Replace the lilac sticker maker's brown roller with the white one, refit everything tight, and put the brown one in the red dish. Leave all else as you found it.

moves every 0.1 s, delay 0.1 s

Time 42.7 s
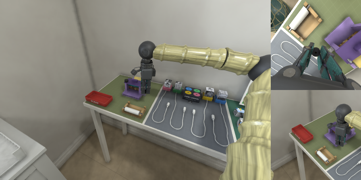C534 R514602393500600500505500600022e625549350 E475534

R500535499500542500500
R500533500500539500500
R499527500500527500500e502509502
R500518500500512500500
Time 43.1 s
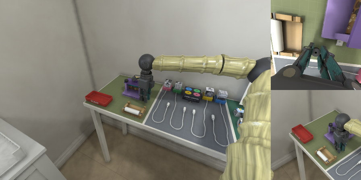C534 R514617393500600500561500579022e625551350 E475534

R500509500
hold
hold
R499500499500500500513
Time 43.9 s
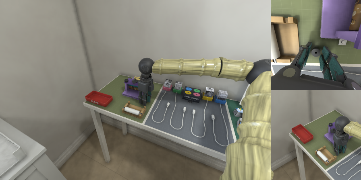C534 R514621393500600500566500576036e625553351 E475534

R499485499500514500500
R499474499501523500500
R499464499501532500500
R500459499500538500500
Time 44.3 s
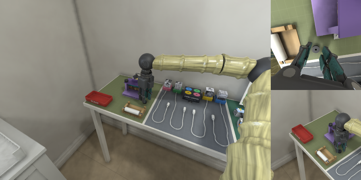C534 R514613392500600500583500556036e625551350 E475534

R499457500500541500500e498486497
R496461503500541500500e494485499
R492468508500541500500
R485477514499541500503
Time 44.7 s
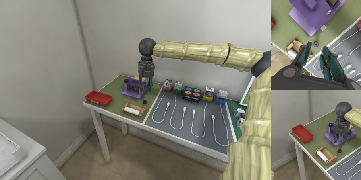C534 R513595394500600500600500497036e624544348 E475534

R478485521500542500500
R473493526500541500500
R470497529500541500500e465484516
R469498530501542500500e464486516
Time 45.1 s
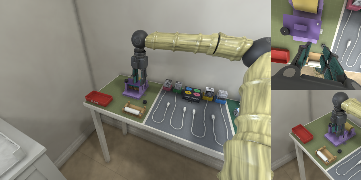C534 R503590404500600499579500439039e614534352 E475534

R469500531501541500500
R470499530501540500500
R470499530501540500500
R473502525501537500500
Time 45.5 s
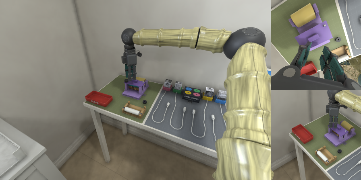C534 R490590418501600499528499404039e597528359 E475534

R482509516501531501500
R492511509501522501500e492502504
R498507503501510500500
hold
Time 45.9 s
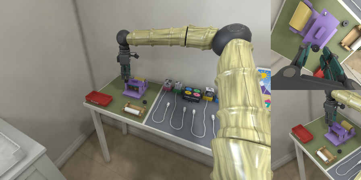C534 R484593424500600500487500401039e586525362 E475534

R499499499500500500500
hold
R501500500
hold
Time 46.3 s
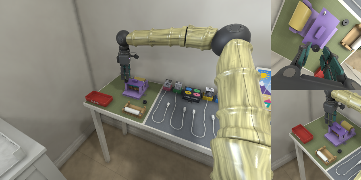C534 R484593424500600500487500401039e586525363 E475534

hold
hold
R501506500
R502512500500500500497
R501514500
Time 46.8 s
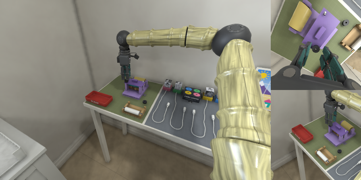C534 R484594424500600500487500401039e586526363 E475534

R500512500
R499507499
R500502499
hold
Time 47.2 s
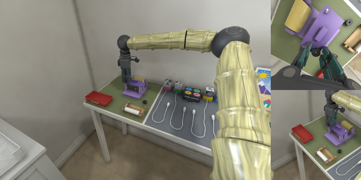C534 R484599424500600500487500401036e586527363 E475534

R500500500500500500464
hold
hold
hold
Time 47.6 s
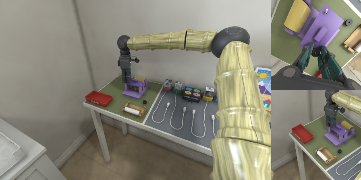C534 R485599424500600499487499401025e587528364 E475534

R500499501501497500500
R499499501501478500500
R499499500500458500500
R499499500500449500500
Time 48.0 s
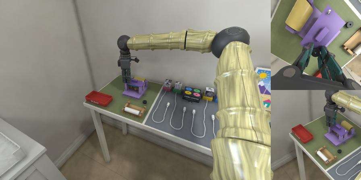C534 R485599424500600500500500400025e587528364 E475534

R499500500500448500500e504514505
R499500500500448500500
R499500499500448500500
R500500499500448500500
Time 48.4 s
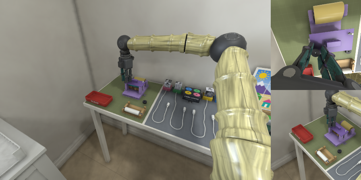C534 R484599424500600500571500430025e588533365 E475534

R500500499500448500500
R500500498500448500500e504512503
R500500498500448500500
R500500498499448500500
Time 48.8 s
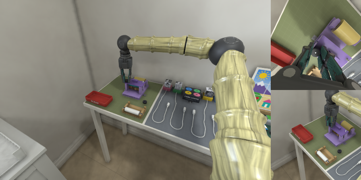C534 R484599424500600501600500501025e589537367 E475534

R501500498499448500500
R501500498500448500500
R501500498500448500500e502511503
R501500498500448499500
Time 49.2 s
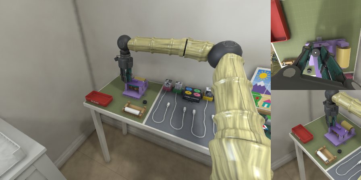C534 R484599424499600501570500572025e590541368 E475534

R502500499500448499500
R502500499500448499500
R502500499500448499500
R502500499500448499500e500509503
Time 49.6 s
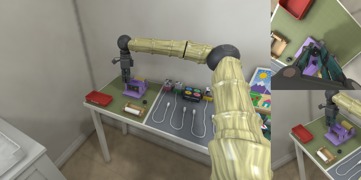C534 R484599424499600500497500600025e591544369 E475534

R502500500501449499500
R502500500501451499500
R502500500501451499500
R502500501500450500500
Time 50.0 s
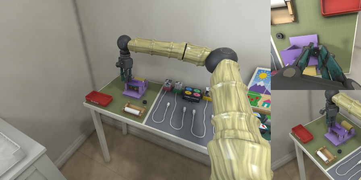C534 R484599424499600500428500570025e590548370 E475534

R502500501500451500500
R501500501501451500500e501508502
R501500501501450500500
R500500501501450500500
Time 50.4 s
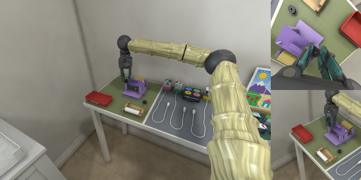C534 R484599424500600499400500501025e591550371 E475534

R500500501501451500500
R499500501501451500500
R499500501501455500500e499507502
R499500501501474500500
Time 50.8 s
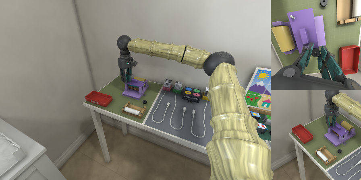C534 R484599424500600499427500432025e590552371 E475534

R499500501500492500500
hold
R498500500501500500500
hold
hold
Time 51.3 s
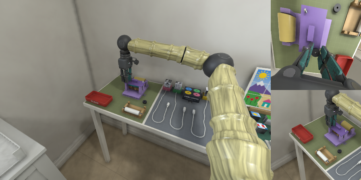C534 R484599424500600499445500416025e590554371 E475534

R498500501501500500510
hold
R499500500500501500500
R501499499
